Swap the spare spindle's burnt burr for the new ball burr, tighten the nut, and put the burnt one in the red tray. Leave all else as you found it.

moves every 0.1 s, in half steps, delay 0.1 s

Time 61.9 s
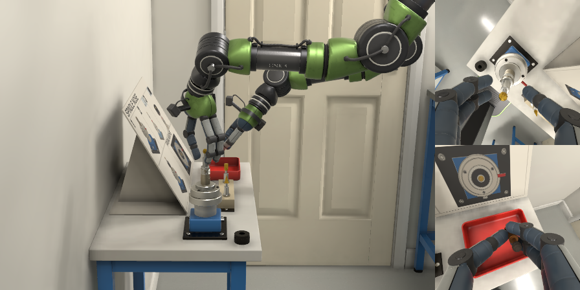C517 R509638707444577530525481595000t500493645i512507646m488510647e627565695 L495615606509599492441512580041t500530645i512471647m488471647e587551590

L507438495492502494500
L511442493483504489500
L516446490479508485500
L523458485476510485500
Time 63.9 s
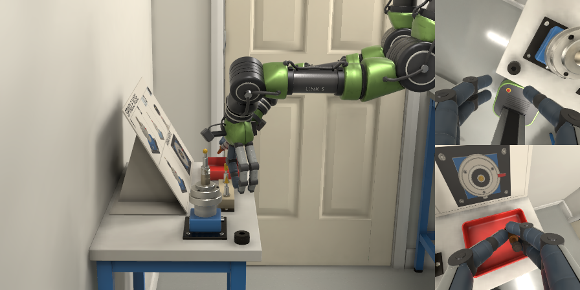C517 R509638706444577530525481595000t500493645i512507646m488510647e626565695 L516628590506598483468518593042t500530645i512471647m488471647e604560585

L503552500
L501530498
hold
L503502500
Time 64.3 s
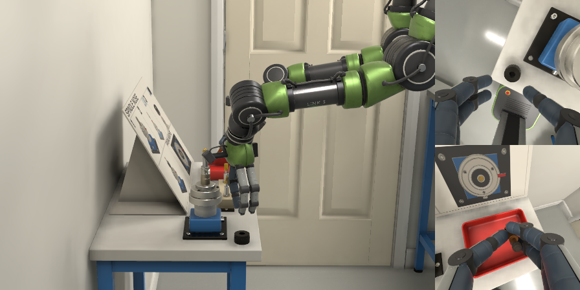C517 R509638707444577530525481595000t500493645i512507646m488510647e626565695 L516638589506598484468517593042t500530645i512471647m488471647e602559585

hold
hold
L503510500i500501499m500501499
L503522500
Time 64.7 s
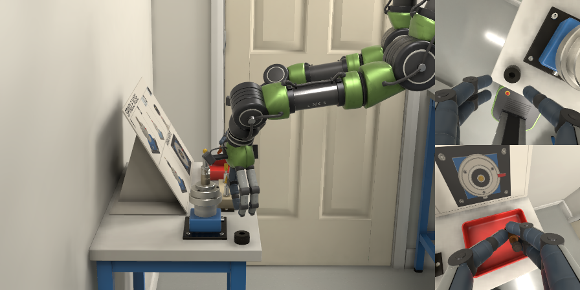C517 R509638707444577530525481595000t500493645i512507646m488510647e626565695 L516639589506598484468517593042t500530645i512471647m488471647e602559585

L503542500
L503556500
L503562500
L502556501
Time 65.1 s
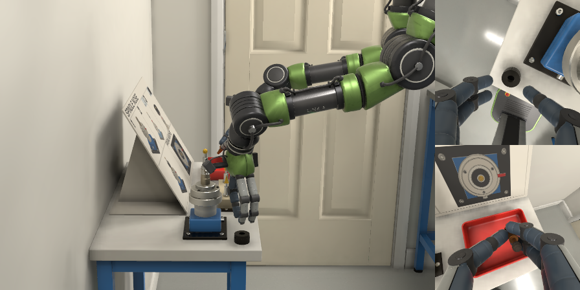C517 R509638707444577530525481595000t500493645i512507646m488510647e626565695 L516645589506598484468517593041t500530645i512472646m488472646e600558585

L503546500
L503534500
L501520498
hold
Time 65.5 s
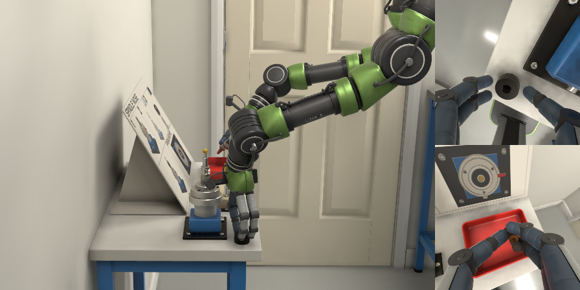C517 R509638707444577530525481595000t500493645i512507646m488510647e626565695 L516654589506598484468517593041t500530645i512472646m488472646e595556584

hold
L503500500
hold
Lm500500501
Lt500496500i500504500m500504500
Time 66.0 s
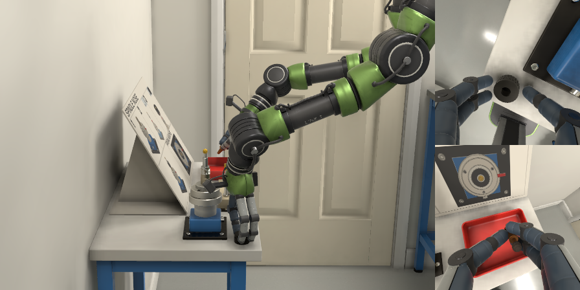C517 R509638707444577530525481595000t500493645i512507646m488510647e626565695 L516655589506599484468517593041t500530645i512472646m488472646e594555584

L501502498
Lt500496500i500504500m500505500
Lt500496500i500504500m500504500
Lt500496500i500504500m500504500
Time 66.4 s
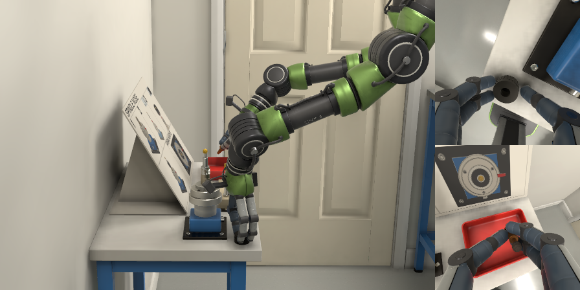C517 R509638707444577530525481595000t500493645i512507646m488510647e626565695 L516655589506599484468517593033t500526645i512476646m488476646e594555584

Lt500496500i500504500m500504500
Lt500496500i500504500m500504500
Lt500501500i500499500m500500501
L503494500t500494499i500504499m500504499
L503480500t500488496i500509497m500510497
L503456500t500483494i500513496m500513495
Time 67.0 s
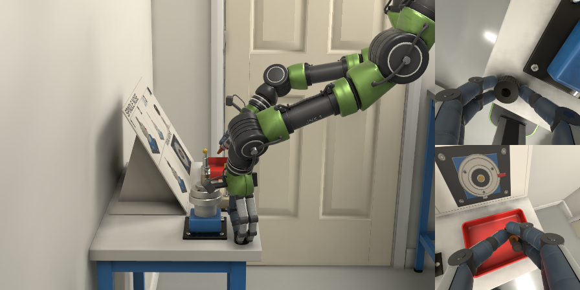C517 R509638707444577530525481595000t500493645i512507646m488510647e626565695 L516655589506599484468517593028t500523645i512478646m488478647e594555584

L500430500499498502500t500485494
L500408503499492502500t500484494i500513496m500514495
L491390508499484502500
L486384514500474500500
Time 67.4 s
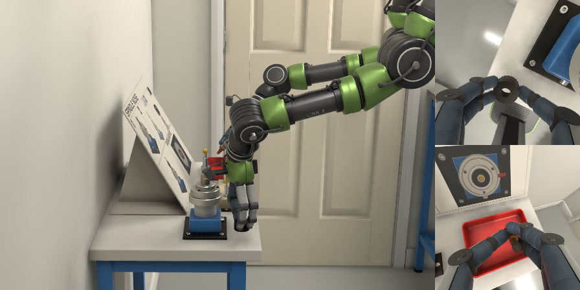C517 R509638706444577530525481595000t500493645i512507646m488510647e627565695 L516646589505598484467517593024t500521644i512480646m488479646e600558585

L479384516500466497500
L477396518501464498500
L480414515500470500500
L487436513500476500500
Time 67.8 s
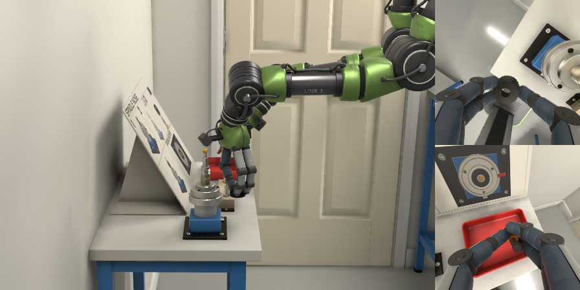C517 R509638707444577530525481595000t500493645i512507646m488510647e626565695 L513626592508598485452517586024t500521644i512480646m488479646e603559586

L491452508500482500500
L494462508500486500500
L492466506500488500500
L494468508500488500500
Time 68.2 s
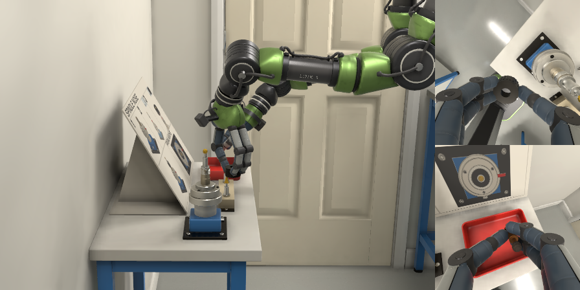C517 R509638707444577530525481595000t500493645i512507646m488510647e626565695 L510617594510599486441517579024t500521644i512480646m488479646e602559586

L495470506500488500500
L495470506500488500500
L493470505500488500500
L492468506500488500500
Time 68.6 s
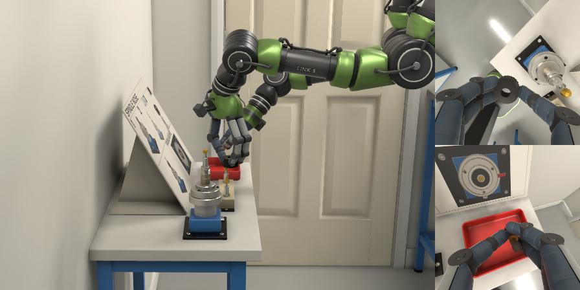C517 R509638707444577530525481595000t500493645i512507646m488510647e626565695 L509613595511599487437517575024t500521644i512480646m488479646e601558587

L492468506500486500500
L492468506500486500500
L492470506500484500500
L491474508500482500500
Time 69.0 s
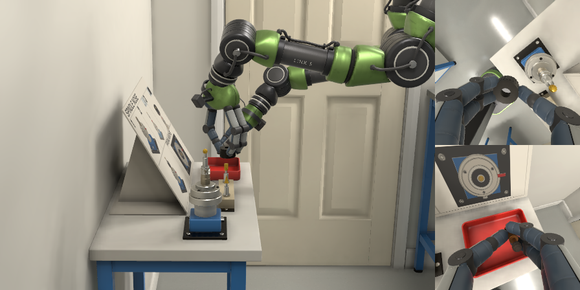C517 R509638707444577530525481595000t500493645i512507646m488510647e626565695 L507607596512598488430517570024t500521644i512480646m488479646e599558587

L488480511500480500500
L477488518500474500500
L467496527500466500500
L457500532500462500500
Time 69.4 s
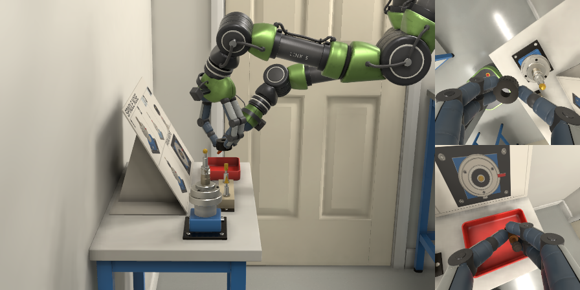C517 R509638707444577530525481595000t500493645i512507646m488510647e626565695 L505604598514598489423517561024t500521644i512480646m488479646e597557588

L456502534499462502500
L462502530499466502500
L471500525499474502500
L483500514500484500500
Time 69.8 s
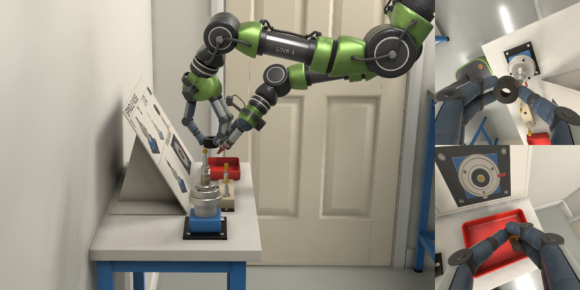C517 R509638707444577530525481595000t500493645i512507646m488510647e626565695 L498604603516598492412518545024t500521644i512480646m488479646e590553591

L491498508
hold
L503498500500498503500
hold
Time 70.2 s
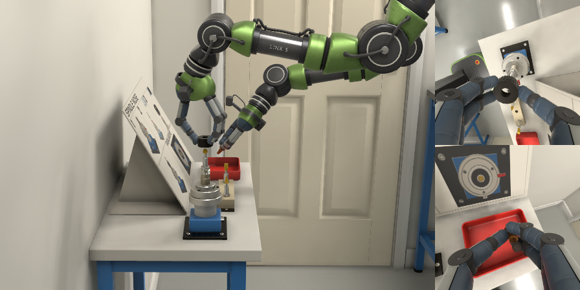C517 R509638707444577530525481595000t500493645i512507646m488510647e627565695 L495605606517598493409518536024t500521644i512480646m488479646e588551592

hold
L503498500500500500500
hold
L501508498501500498500
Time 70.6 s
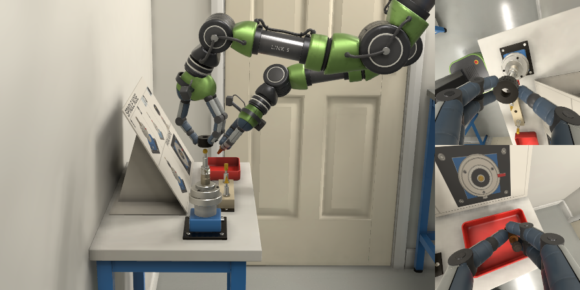C517 R509638707444577530525481595000t500493645i512507646m488510647e627565695 L495605606516599493408517535024t500521644i512480646m488479646e588552592

L500520497
L500532497501500498500
L501538498
L503540500
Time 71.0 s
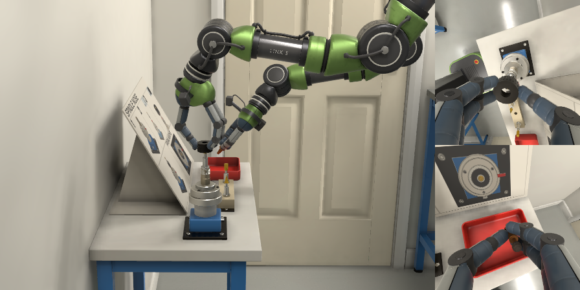C517 R509638707444577530525481595000t500493645i512507646m488510647e627565695 L495608606517598494408518536024t500521644i512480646m488479646e588551592

L503540500
L503536500
L503532500
L501526498
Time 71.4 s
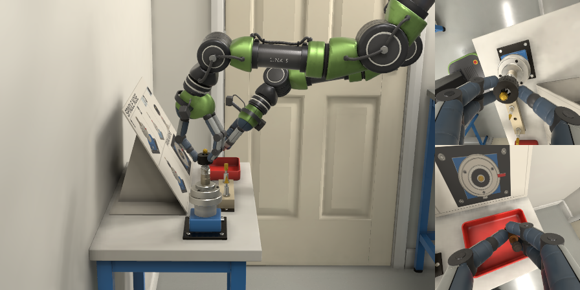C517 R509638707444577530525481595000t500493645i512507646m488510647e627565695 L495615606517598494408518536024t500521644i512480646m488479646e587551592

L501522498
L501512498
L503506500
Lt500486495i500514495m500515495
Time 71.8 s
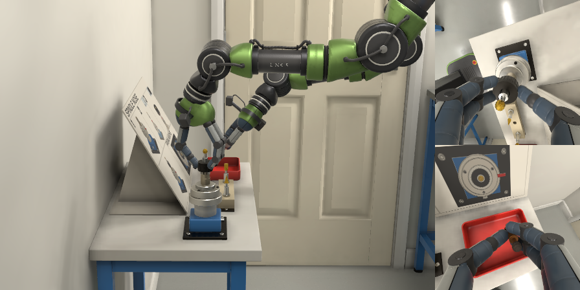C517 R509638707444577530525481595000t500493645i512507646m488510647e627565695 L495619606517598494408518536024t500520644i512479646m488479646e587551592

hold
hold
L501500498500506500500
L501500498500514500500
L502500501500530500500
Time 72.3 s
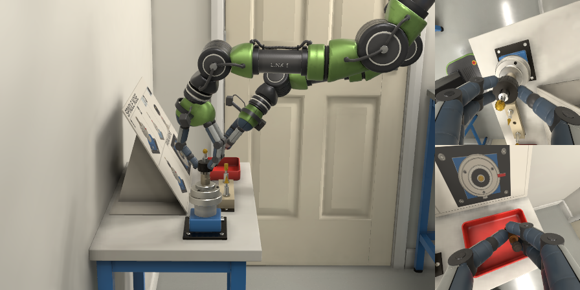C517 R509638707444577530525481595000t500493645i512507646m488510647e626565695 L495619606517598494409518536024t500520644i512479646m488479646e587551592

L502500501500546500500
L503500503500572500500
L505500504500594500500
L506500502500616500500
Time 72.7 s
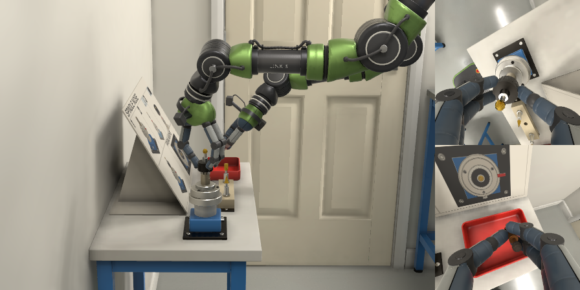C517 R509638707444577530525481595000t500493645i512507646m488510647e626565695 L495619606515598490420518557024t500520644i512479646m488479646e586551592

L507500504500630500500
L509500502500638500500
L509500502501642498500
L508500499501642498500
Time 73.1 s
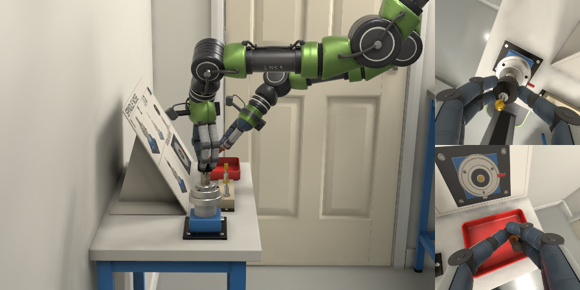C517 R509638707444577530525481595000t500493645i512507646m488510647e626565695 L495619606504598482476519595024t500520644i512480646m488479646e583548591

L508500499501642498500
L508500496500642497500
L508500496500642497500
L507500495498642499500
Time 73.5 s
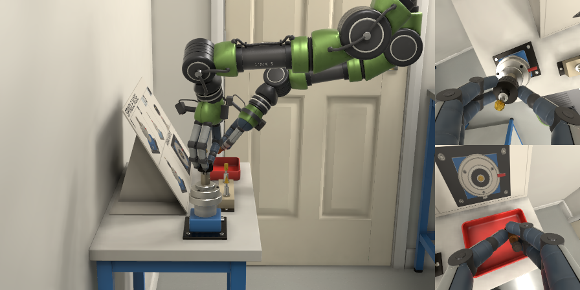C517 R509638707444577530525481595000t500493645i512507646m488510647e626565695 L496619606489598485554519582024t500521644i512480646m488479646e577544592

L508500494498642499500
L506500492498642499500
L504500493498642499500
L504500493498642499500
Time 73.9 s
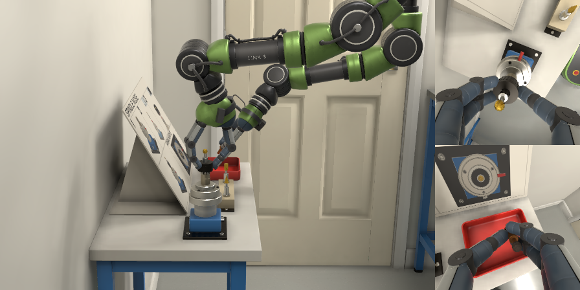C517 R509638707444577530525481595000t500493645i512507646m488510647e626565695 L496619606481598497597519515024t500521644i512480646m488479646e573540594

L502500491497642500500
L501500493497642500500
L499500494497642500500
L498500493497642500500
